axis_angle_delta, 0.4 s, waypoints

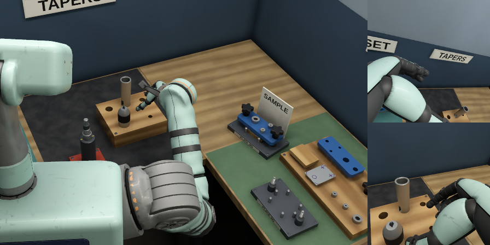R 548 -230 1010, 26 59 -77, 92 -40 0, 35, tips 13 7 105, 13 72 106, 5 37 62. L 438 157 1309, 24 -89 -40, -91 -35 23, 81, tips 13 10 103, 18 -89 104, 3 -89 105. Camera -492 -159 1900, 72 -13 -68, -11 -99 8

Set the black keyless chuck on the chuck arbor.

right position: 2.2 5.0 -6.5; rotation: -0.48 -0.09 0.87 0.2; gripper: 3.5; thumb: 0.0 0.1 0.0; index: 0.0 0.0 0.0; middle: 0.0 0.0 0.0
left position: 0.0 0.0 0.0; rotation: 0.77 -0.63 0.09 0.1
